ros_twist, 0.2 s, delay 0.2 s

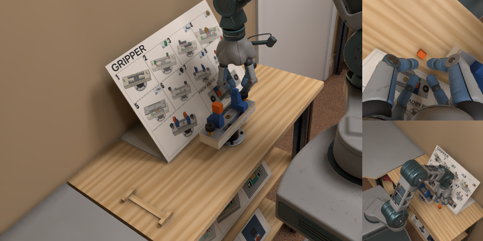R 482 -89 81, -3 0 -100, 9 100 0, 30, tips 0 -25 157, 25 0 157, 0 25 157, -25 0 157. Base. Camera -123 581 722, 62 -46 -64, -68 -72 -14

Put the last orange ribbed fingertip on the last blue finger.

twist: {linear: {x: -0.008, y: -0.005, z: -0.011}, angular: {x: 0.03, y: 0.01, z: -0.02}}
gripper: {position: 0.031}
thumb: {thumb_x: 0.000, thumb_y: 0.000, thumb_z: 0.000}
index: {index_x: 0.000, index_y: 0.000, index_z: 0.000}
middle: {middle_x: 0.000, middle_y: 0.000, middle_z: 0.000}
ring: {ring_x: 0.000, ring_y: 0.000, ring_z: 0.000}
cmd_vel: {linear: {x: 0.000, y: 0.000}, angular: {z: 0.00}}
